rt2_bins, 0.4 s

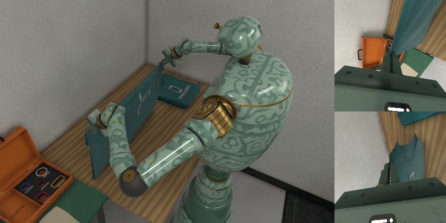R 527 -320 367, 67 1 -75, -75 -1 -67, 4. L 513 318 371, 67 2 -74, -74 -3 -67, 4. Base. Camera -118 885 1203, 33 -68 -66, -87 -48 6

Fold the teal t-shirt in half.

0 81 127 83 128 132 128 253 82 127 84 128 131 128 252 128 128 128
